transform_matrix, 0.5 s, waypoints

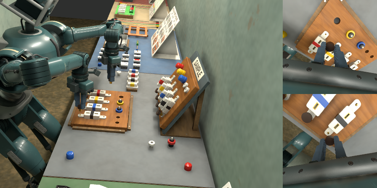R 303 -141 884, 0 -1 -100, 90 -43 0, 21. L 384 74 928, 1 -1 -100, 60 -80 1, 22. Base. Camera 696 -1318 1595, -10 88 -46, 98 15 8
right matrix: 0.430 0.903 0.001 0.303 0.903 -0.430 -0.008 -0.141 -0.007 0.005 -1.000 0.884; gripper: 0.021
left matrix: 0.801 0.599 0.011 0.384 0.599 -0.801 -0.008 0.074 0.004 0.013 -1.000 0.928; gripper: 0.022
base: 0.000 0.000 0.000

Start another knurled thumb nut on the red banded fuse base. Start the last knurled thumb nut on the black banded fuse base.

right matrix: 0.387 0.922 0.002 0.302 0.922 -0.387 -0.007 -0.137 -0.005 0.005 -1.000 0.871; gripper: 0.000
left matrix: 0.575 0.818 0.003 0.285 0.818 -0.575 -0.003 0.072 -0.001 0.004 -1.000 0.896; gripper: 0.001
